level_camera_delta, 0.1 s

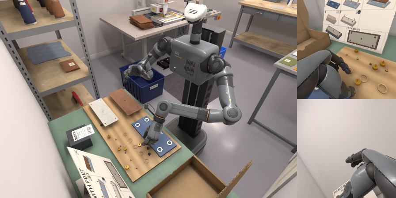R -58 525 777, 32 -4 -95, -89 -37 -29, 96, tips 17 -13 122, 29 106 123, 6 107 125, -18 107 121. L -29 821 585, -47 88 6, 2 -6 100, 18, tips 17 -23 124, 26 -70 125, 6 -44 75, -13 -40 66. Base. Camera 884, -1 66 75, 100 1 0

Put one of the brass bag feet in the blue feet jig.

R500500500 L500505501500500500500t500500500i500500500m500500500r500500500 B500500500
